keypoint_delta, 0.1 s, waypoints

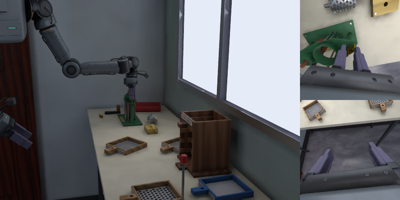R -450 418 1128, 70 67 25, 34 0 -94, 94. L -106 435 1905, 0 100 0, -20 0 -98, 22. Base. Camera 1408, 0 23 97, 100 0 0

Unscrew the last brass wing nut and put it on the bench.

R499501500 L499500499505501523496501479 B500500500
